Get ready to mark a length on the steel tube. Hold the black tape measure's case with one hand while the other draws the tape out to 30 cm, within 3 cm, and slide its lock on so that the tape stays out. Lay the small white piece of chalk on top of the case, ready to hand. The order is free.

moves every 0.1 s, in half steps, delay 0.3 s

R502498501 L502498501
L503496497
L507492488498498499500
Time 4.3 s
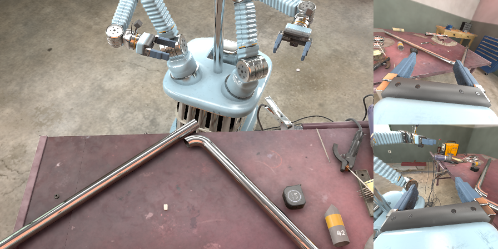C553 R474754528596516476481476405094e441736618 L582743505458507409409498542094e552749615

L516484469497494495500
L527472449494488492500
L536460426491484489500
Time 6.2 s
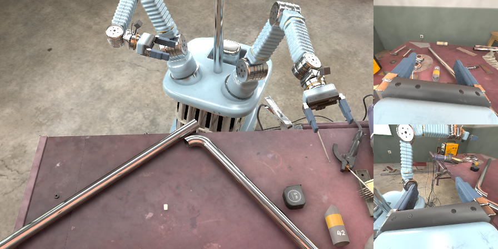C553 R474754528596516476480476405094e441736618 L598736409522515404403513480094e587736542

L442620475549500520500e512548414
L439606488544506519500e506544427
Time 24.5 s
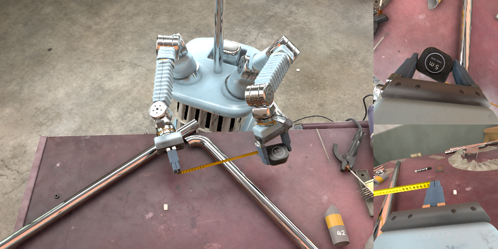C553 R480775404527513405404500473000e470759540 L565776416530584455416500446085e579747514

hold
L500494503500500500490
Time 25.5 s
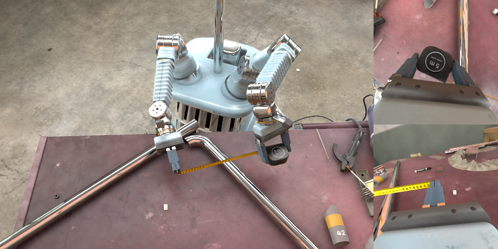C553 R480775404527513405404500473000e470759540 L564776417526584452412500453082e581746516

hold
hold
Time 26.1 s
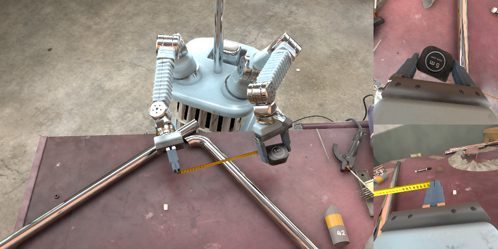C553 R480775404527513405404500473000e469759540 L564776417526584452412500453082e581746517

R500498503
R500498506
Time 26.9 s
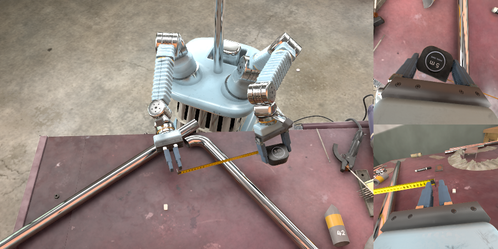C553 R479775408527513405404500473018e468753545 L564776417525584452412500453082e581746517

R422476594e457456576 L510502498497536500500
R420474592500500500504e455464575 L508502499500540500500
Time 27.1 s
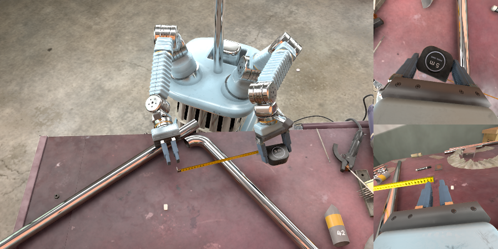C553 R474774419526513404404500473021e466747553 L565777417522584451408500460082e582745518

R421474591e454468576 L508502499500540500500
R420474589e451474577 L508502499500540500500
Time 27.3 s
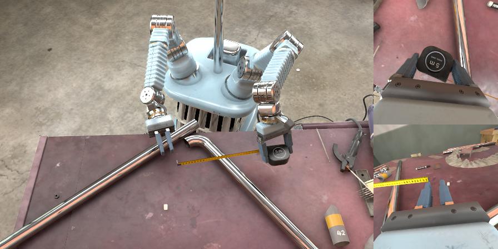C553 R466772428526513404404500474021e461742560 L566777416516584448404500471082e585744520

R422476586e454478574 L508502499500540500500
R429478579500498500503 L510504498500540500500
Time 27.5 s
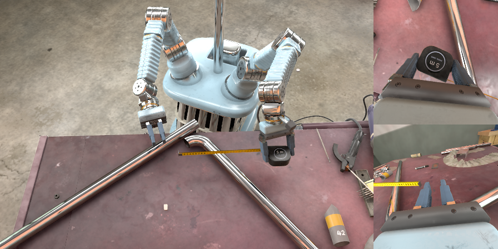C553 R461770434526513404404500474025e457739568 L567778416510584447402500481082e586744522

R445480563 L510502498499540502500
R460486545 L510502501499540502500
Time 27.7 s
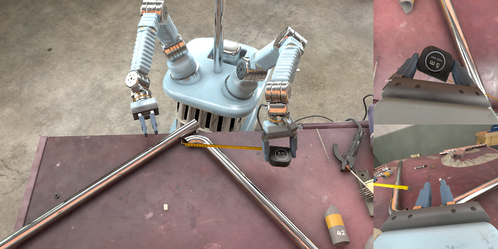C553 R453768442526512404403500474025e453737575 L567778416503584446400500494082e588744523

R481490523 L510502501500540500500
L510504501500540500500
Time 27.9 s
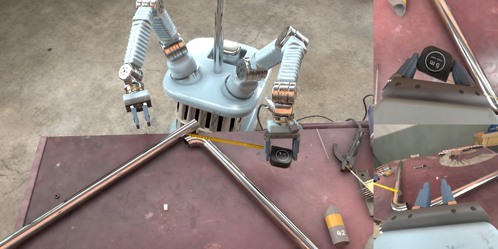C553 R447766449527512404404500473028e449736581 L568779415496584446400500508082e590744524

L510504501500540500500e528524482
L510506501500540500500e533532476
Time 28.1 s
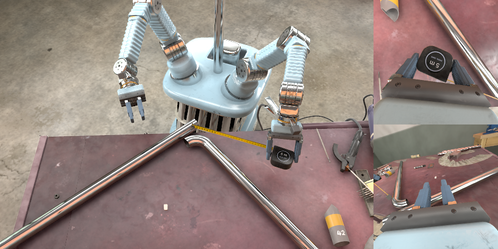C553 R444765453527512404404500473028e448735584 L569780415488584447402500521082e592745524

L510512488500542500500e538546458
L510524469500540500500e533562436
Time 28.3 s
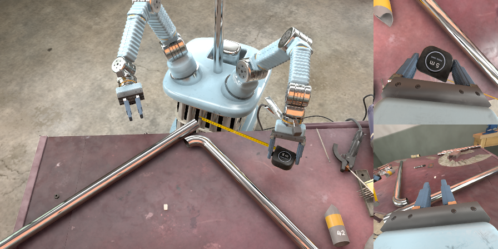C553 R443765453527513405404500473028e448735584 L570781415481584449406500534082e594747522

R500498503 L512540445499536502500e526586410
L512554429499530502500
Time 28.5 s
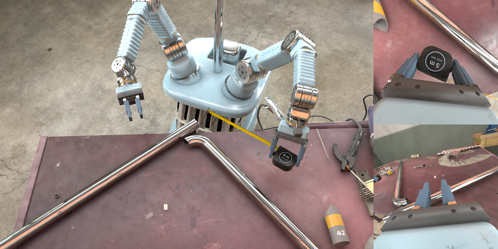C553 R443765453527513405404500473028e448735584 L571782414473584453413500550082e597751519

L509556430499524502500
L506548443498518499500
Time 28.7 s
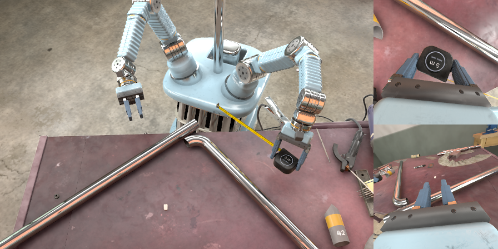C553 R443765453527513405404500473028e448735584 L572785410467584457420500560082e600758512

R497496503500500500500 L504536464498510499500
L501528480500506500500
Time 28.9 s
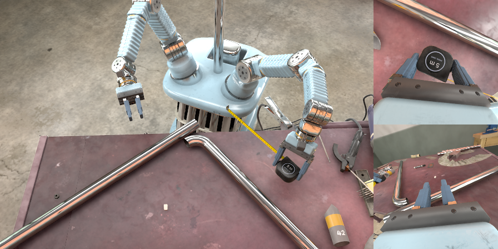C553 R443765453527513405404500473028e448735584 L574790404464584459425499566082e599767502

L499516492500502500500
R500496503
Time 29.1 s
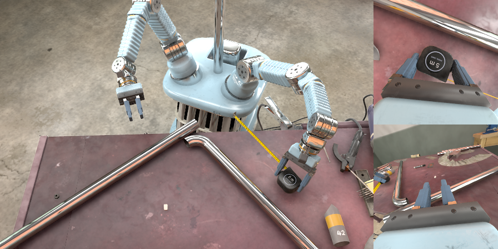C553 R443765453527513405404500473028e448735584 L574795399462584461429500570082e596772497

hold
L500496503
